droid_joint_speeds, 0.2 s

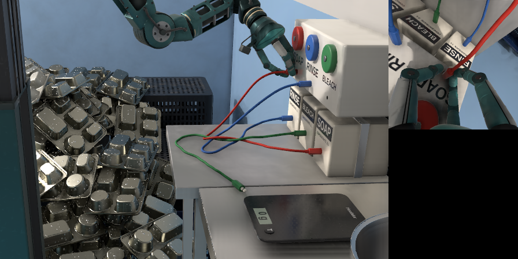R joints -21 29 83 -59 -96 -74, 625 59 1078, 54 -16 -82, 2 98 -18, 16, tips 0 -31 151, 8 5 153, -7 4 153. Torso joints 835. Base. Camera 176 -1273 1414, 14 93 -35, 99 -14 2

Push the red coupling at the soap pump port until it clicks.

[-0.01, -0.01, 0.05, -0.01, -0.03, -0.04, 0.89, 0.000, 0.000, 0.000, 0.000, 0.000, 0.000, 0.000, 0.000, 0.000, 0.000, 0.000, 0.000, 0.00]
